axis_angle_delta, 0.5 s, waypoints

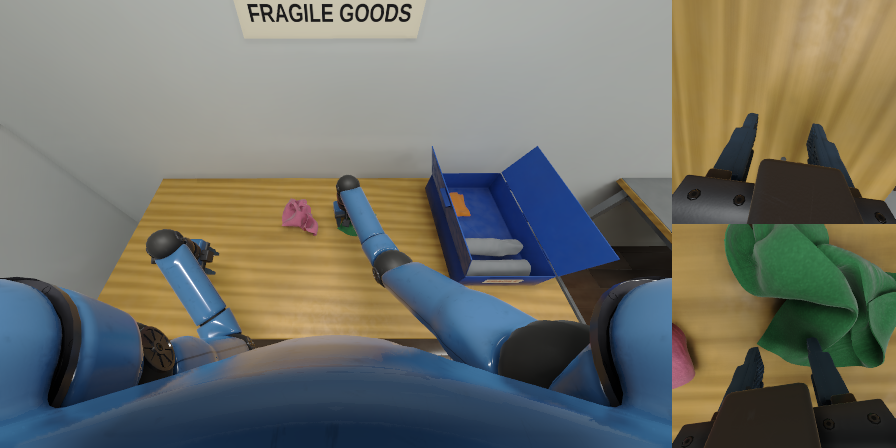R 600 -40 44, 0 0 -100, 14 -99 0, 48. L 393 423 112, 18 0 -98, -98 0 -18, 54. Base. Head 0 58. Camera 100 0 830, 53 0 -85, 0 -100 0

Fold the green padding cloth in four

right position: 0.1 -0.1 -2.9
left position: 0.0 0.0 0.0
base: 0.0 0.0 0.0
